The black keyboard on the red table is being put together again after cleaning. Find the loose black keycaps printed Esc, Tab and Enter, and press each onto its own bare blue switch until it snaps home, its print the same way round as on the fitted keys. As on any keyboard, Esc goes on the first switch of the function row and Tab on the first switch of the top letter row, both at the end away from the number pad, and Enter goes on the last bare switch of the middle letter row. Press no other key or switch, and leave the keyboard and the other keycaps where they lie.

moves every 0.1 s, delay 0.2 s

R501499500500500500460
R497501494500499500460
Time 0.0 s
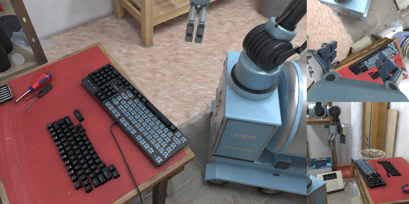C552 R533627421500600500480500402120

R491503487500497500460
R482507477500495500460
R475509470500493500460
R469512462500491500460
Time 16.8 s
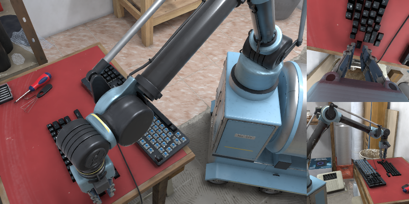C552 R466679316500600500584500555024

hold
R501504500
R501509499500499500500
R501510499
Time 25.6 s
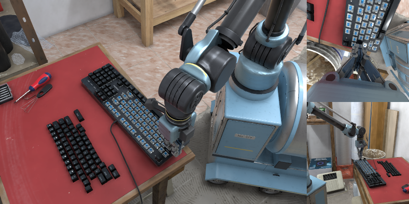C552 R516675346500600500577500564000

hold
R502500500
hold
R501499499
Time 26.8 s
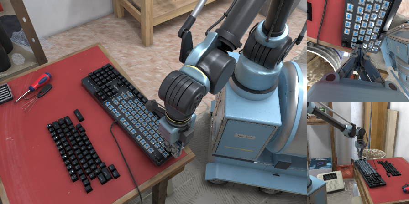C552 R516676346500600500577500564000

hold
hold
hold
hold
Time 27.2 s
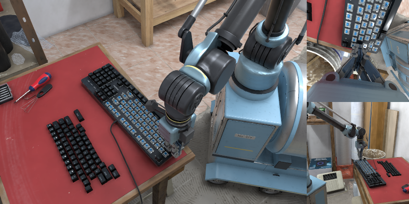C552 R516676346500600500577500564000

hold
hold
hold
hold
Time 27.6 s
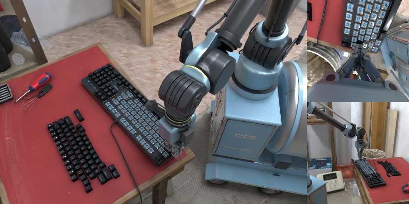C552 R516676346500600500577500564000

hold
hold
hold
hold
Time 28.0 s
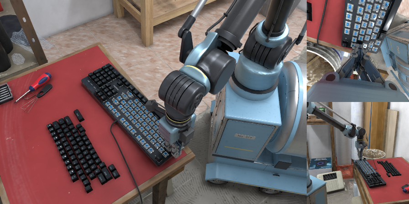C552 R516676346500600500577500564000

R501493500
R499486500
R491480503499500499500
R481480506498501498532
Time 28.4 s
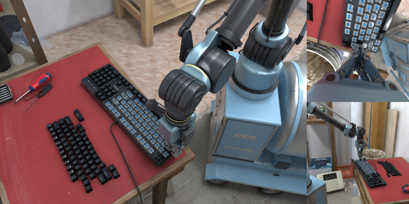C552 R516673346500600500577500564000

R466486510497501497500
R453494514496501497500
R446499516495502496500
R446500517495502496500
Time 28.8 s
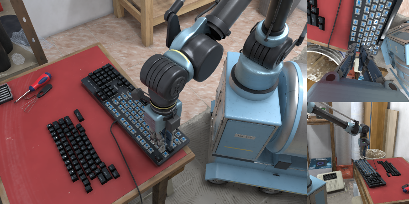C552 R505668349503600496578500563028

R446501516495502497500
R447501516495502497500
R447501516495502497500
R447501517495502497500
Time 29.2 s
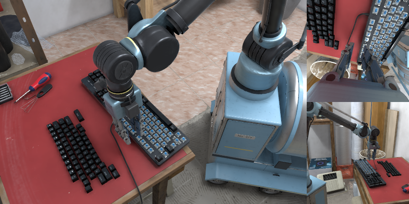C552 R479668357510599487580500561032

R446500516495502497500
R446500516495502497500
R447502516495502497500
R449503516495502497500
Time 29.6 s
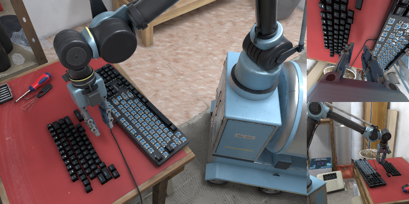C552 R456669364515597479581500558032

R457507513495502497500
R469511509495502497500
R484514504496501498500
R495514501497501498500
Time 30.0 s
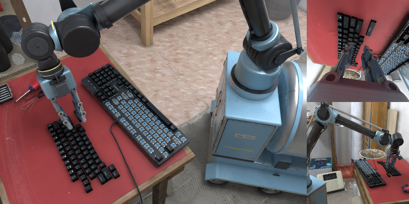C552 R438672370520594471583500556032

R501510499
R501505500
R501501500
hold
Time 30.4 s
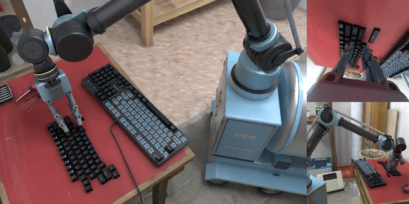C552 R436676370521593469583500555032

hold
hold
hold
hold
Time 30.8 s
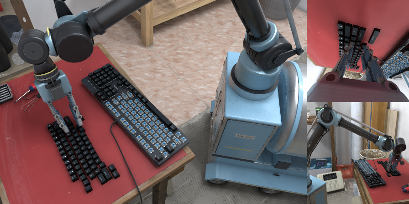C552 R436677370521593469583500555032

hold
hold
hold
R501501499500500500468
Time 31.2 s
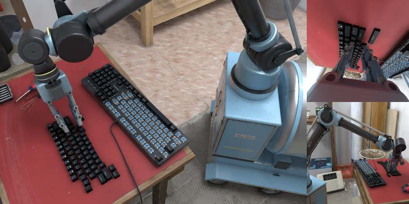C552 R436677370521593469583500555032

R501504498
R501507498
R501507499
R501506500
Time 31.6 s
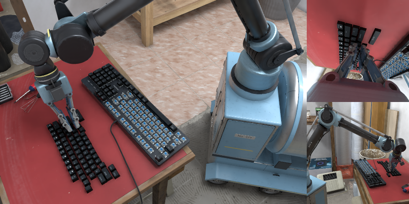C552 R436678370521593469583500555000

R501504500
R500502501
R499500503
R496500507
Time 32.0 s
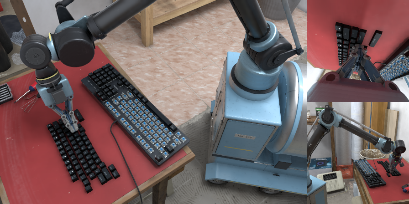C552 R436681370521593469583500555000

R494500510
R493499511
R493499511
R493499512
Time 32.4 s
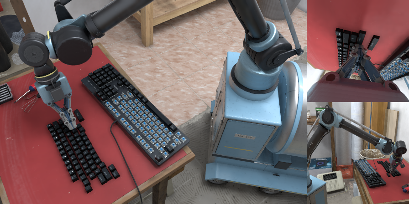C552 R434681374521593469583500555000

R492499512
R492498512
R493499511
R493499511
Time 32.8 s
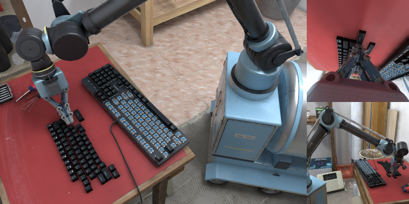C552 R430681379521593469583500555000

R493499511
R495499509
R498498505
R501494500
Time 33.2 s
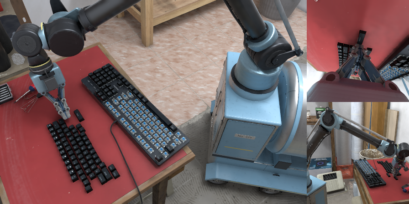C552 R427681383521593469583500555000

R502490498501500501524
R500491500505500504500
R498496503509500507500
R497499504515500510500
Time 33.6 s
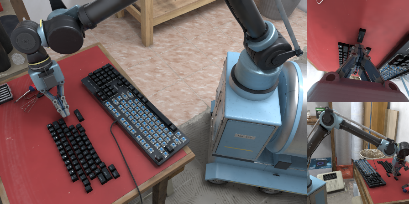C552 R428679383520593470583500555006

R497499505519500512500
R497498505517500512500
R497499505513500510500
R498499504508500505500
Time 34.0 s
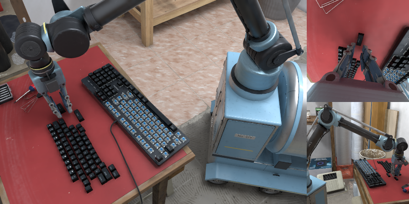C552 R426679386505600493583500555024

R499499503503500502500
hold
hold
hold
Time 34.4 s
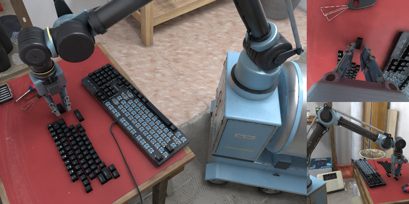C552 R425679387500600500583500555024

hold
hold
hold
hold
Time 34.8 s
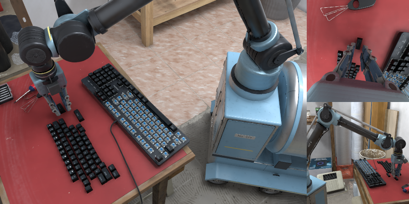C552 R425679387500600500583500555024

hold
R501504499
R501510498
R501510498
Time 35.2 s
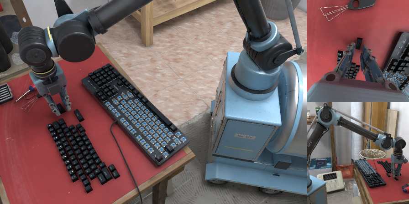C552 R425679387500600500583500555024

R501506499
hold
hold
hold
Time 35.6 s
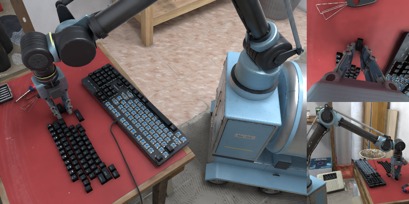C552 R425683387500600500583500555024

hold
R501499500500500500485
hold
hold
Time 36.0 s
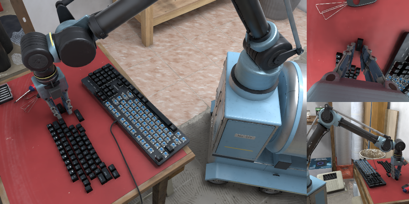C552 R425683387500600500583500555024

hold
hold
R500499500500500500494
hold
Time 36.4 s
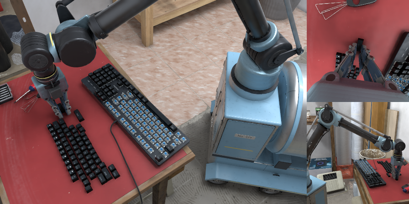C552 R425683387500600500583500555015

hold
hold
R501493499
R501485499
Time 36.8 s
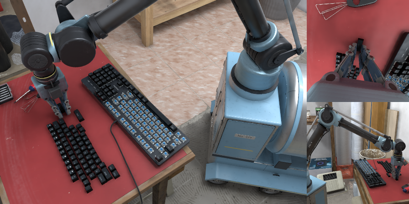C552 R425683387500600500583500555015

R501474500500499500500
R504466501
R517462503500498500500
R533465505500497500500
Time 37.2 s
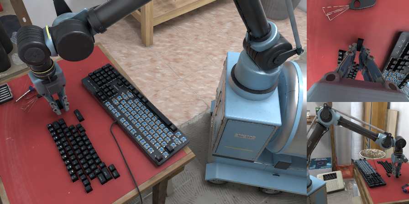C552 R425676387500600500583500556015

R547477508500497501500
R554491510500497500500
R558498511
R558499511500498499500
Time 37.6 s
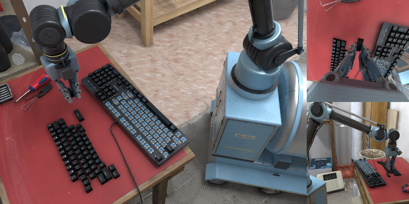C552 R440665389499600500581501559015

R559499510500497500500
R557500510501497499500
R550499509501498499500
R540499507500498499500
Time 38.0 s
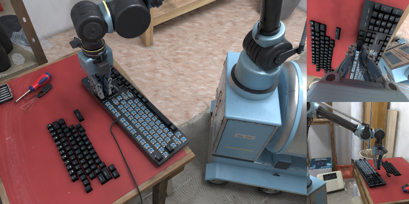C552 R467665394499600500578501563015

R529499504
R519500503
R509499501
hold
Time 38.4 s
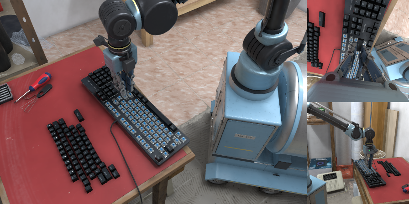C552 R479665396500600500577500564015

hold
R501499500
hold
hold
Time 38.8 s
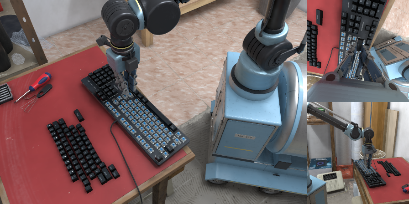C552 R480665397500600500577500564015

hold
hold
hold
R501501498
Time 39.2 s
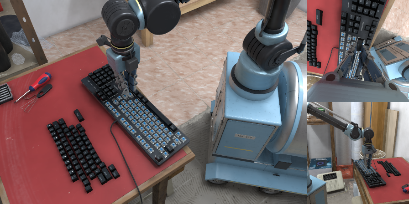C552 R480665397500600500577500564015

R502506497
R502524497
R502540499
R501531500
